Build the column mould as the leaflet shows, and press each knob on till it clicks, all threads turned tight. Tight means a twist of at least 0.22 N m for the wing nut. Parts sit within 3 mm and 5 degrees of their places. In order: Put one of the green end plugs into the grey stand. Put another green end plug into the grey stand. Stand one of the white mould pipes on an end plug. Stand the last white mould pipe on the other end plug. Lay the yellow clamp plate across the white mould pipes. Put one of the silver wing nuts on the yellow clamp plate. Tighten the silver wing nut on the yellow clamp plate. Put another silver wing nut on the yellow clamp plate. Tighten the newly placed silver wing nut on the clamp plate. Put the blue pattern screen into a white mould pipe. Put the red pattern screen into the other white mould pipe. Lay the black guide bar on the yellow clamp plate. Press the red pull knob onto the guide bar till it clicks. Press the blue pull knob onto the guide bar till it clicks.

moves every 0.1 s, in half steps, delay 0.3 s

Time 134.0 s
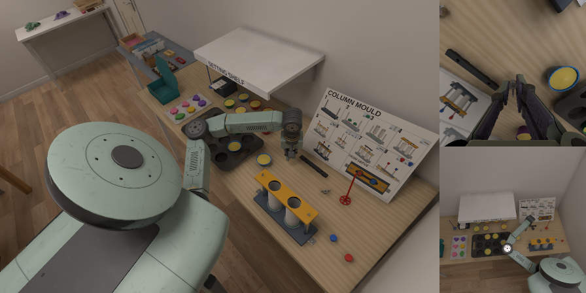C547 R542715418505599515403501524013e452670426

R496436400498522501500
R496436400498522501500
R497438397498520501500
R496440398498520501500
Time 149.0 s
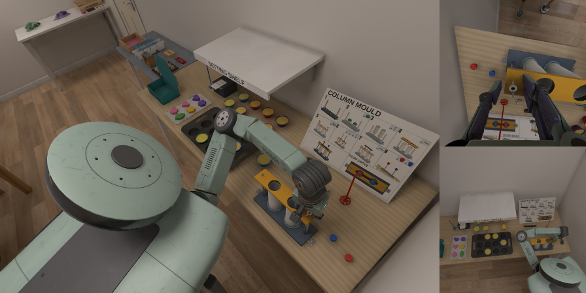C547 R540693342510599511429500570044e485650410

R500498500
hold
hold
hold
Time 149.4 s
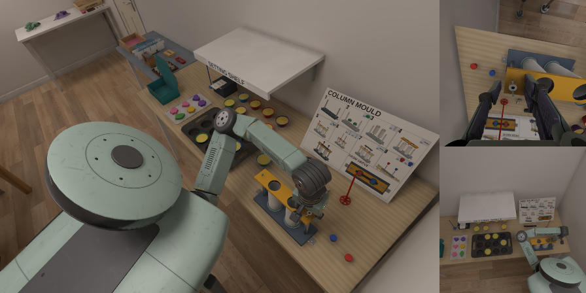C547 R540693342510599511429500570044e485649410

R500500500498500501500
R501496502487500511500
R502490504479500521500
R500492509484500517500
R492498506495498507500
R474500497500492500500
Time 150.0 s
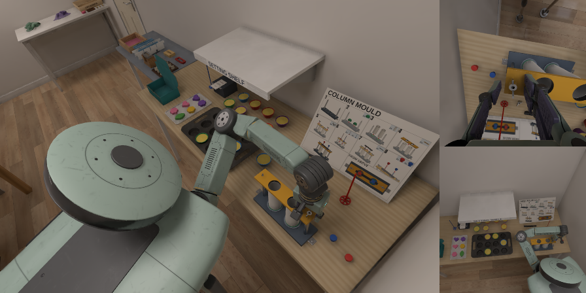C547 R540692343503600503429500570044e486652411

R462500489500486500500
R454500497500480500500
R460500513500480500500
R469500528500480500500
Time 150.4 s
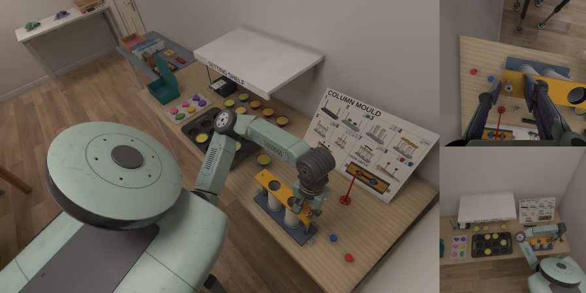C547 R536692342500600500425500566044e483653413

R482500537501480502500
R501500539501480502500
R521502534500480500500
R535502519500480500500
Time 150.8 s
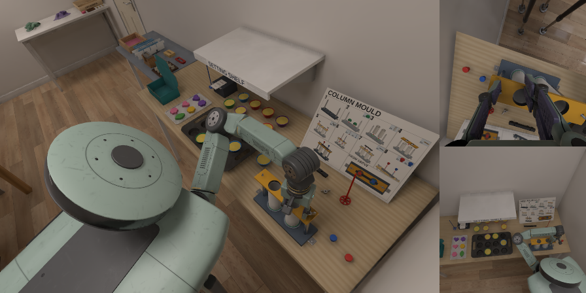C547 R529692347500600500416500555044e475652416

R541500503500480500500
R538500482500480500500
R531500467500480500500e541490478
R516500455500480500500e546500480
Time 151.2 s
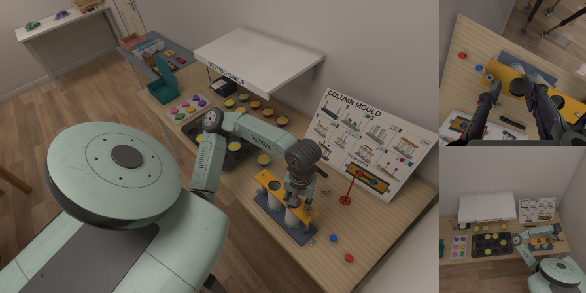C547 R535692351500600500409500542044e475651415

R498500450500480500500e536498483
R478500455499480498500e514490487
R464500466499480498500e503498496
R456500488500480500500e496514511
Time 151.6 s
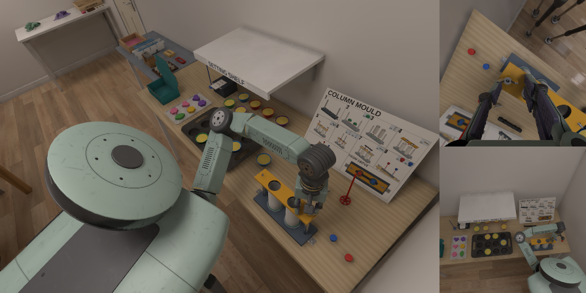C547 R539692343499600500404499528044e483650411

R456500505500482500500e484516517
R464500522500482500500
R476500534498480501500
R498500538499480503500
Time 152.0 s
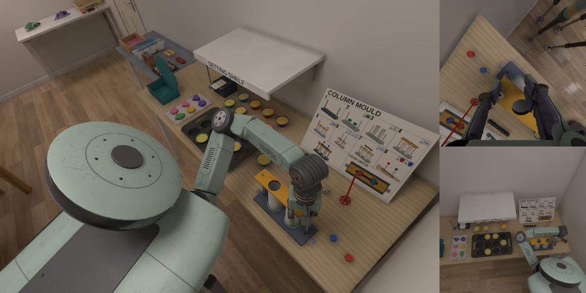C547 R531692339501600500401500515045e482651413

R515502537501480502500
R531502523500480500500
R542500509500480500500
R544500490500480500500
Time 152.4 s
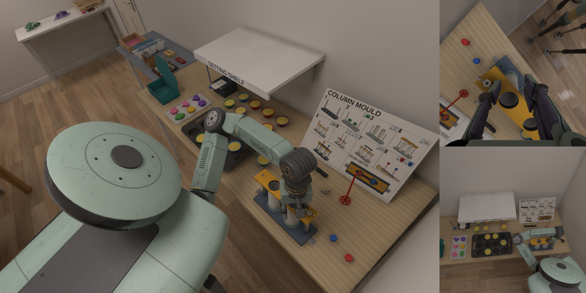C547 R529692346500600500400500501044e475652416

R541500474502480499500e542492477
R525500459502480499500e551502478
R508500452500480500500e543500479
R490500452499480498500e531502485
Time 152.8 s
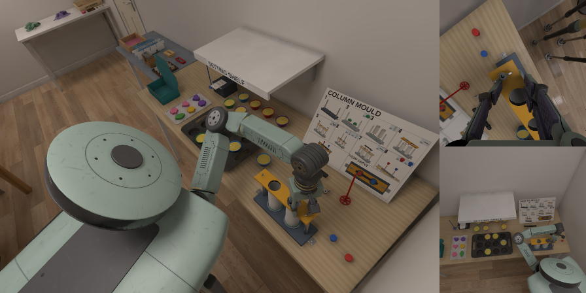C547 R537692345500600500401500486044e480650413

R474500459499480498500e522510494
R463500478499482498500e502508504
R458500496498482501500
R460500515498480501500
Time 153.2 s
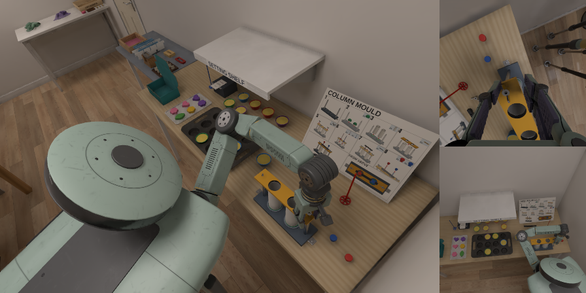C547 R536692336500600501404500472045e488651410

R472500529500480500500
R491500537501480502500
R507500539501480502500
R528500531501480502500
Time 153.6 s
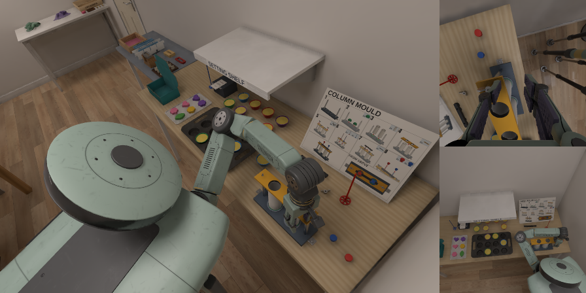C547 R529692338501600500409501459044e481651412

R540502519500480500500
R547500502500480500500
R546500485500480500500e540500481
R534500464500480500500e552508479
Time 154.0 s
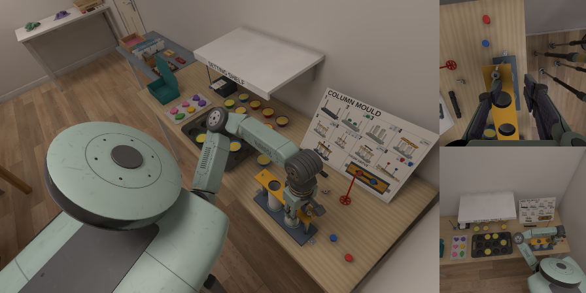C547 R533692344500600500416500446043e479650413

R520502453499480498500e549504477
R502500453501480497500e537502480
R482500458502480499500e529506486
R468500471500480500500e510504497
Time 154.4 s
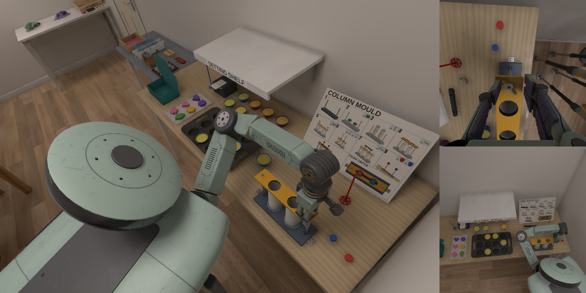C547 R540692338499600500424499435044e488650409

R460500486498482501500
R461500507498480501500
R469500524500480500500
R484500536500480500500
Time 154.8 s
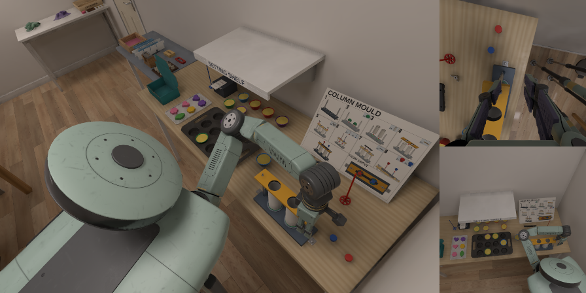C547 R535692332500600500435500424044e490650408

R500500542500480500500
R523500538501480502500
R536500529501480502500
R547500511500480500500
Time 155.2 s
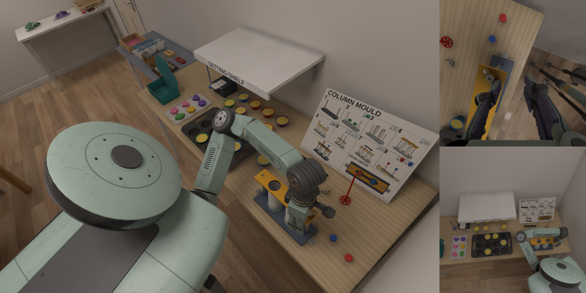C547 R531692338501600500446500416044e482650412

R548500493500480500500e537506485
R541500474502480499500e552514479
R531502463501482497500e546506476
R516500473499488498500
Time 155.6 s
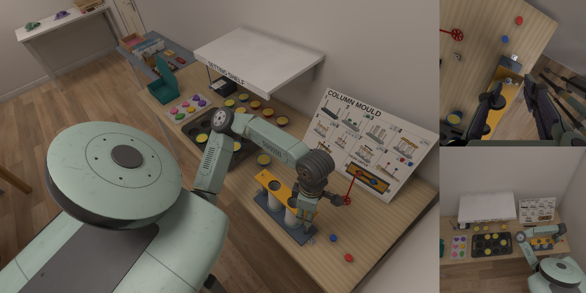C547 R540692341499600500459500409044e485650410

R501500493
R487500524500500500500
R478504546
R482502537
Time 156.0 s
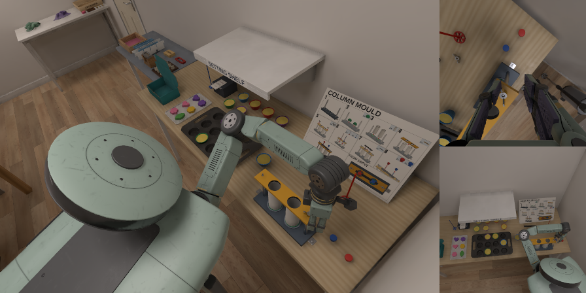C547 R544692336500600500467500406044e491651407

R492502515
hold
R500500500
R500500500500500500460
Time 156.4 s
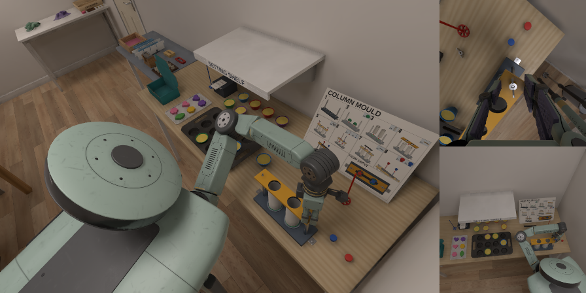C547 R540693343500600500467500406044e486653411

R500500500500500500460
R500500500500500500460
R500500500500500500460
hold
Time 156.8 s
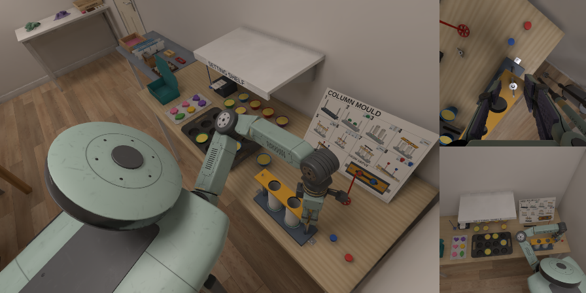C547 R540693343500600500467500406040e486653411

R500500500
hold
hold
hold
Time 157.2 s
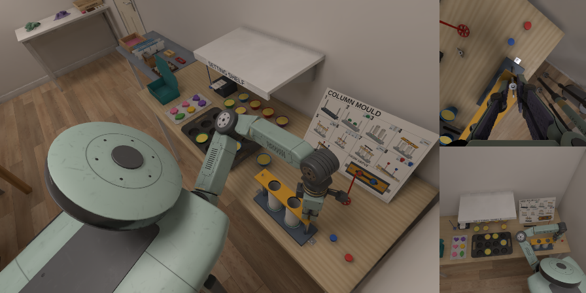C547 R540693343500600500467500406013e486653411

hold
R500500500500508500500
R500500500500544500500
R500500500500584500500
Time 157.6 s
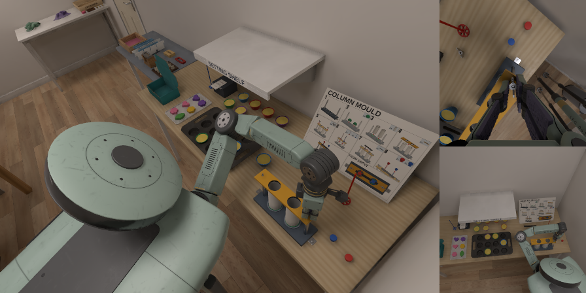C547 R540693343500600500467500406012e486653411

R500500500500604500500e524536504
R500500500500610500500e512518503
R500500500500610500500e501502502
R501500502500612500500e498498501
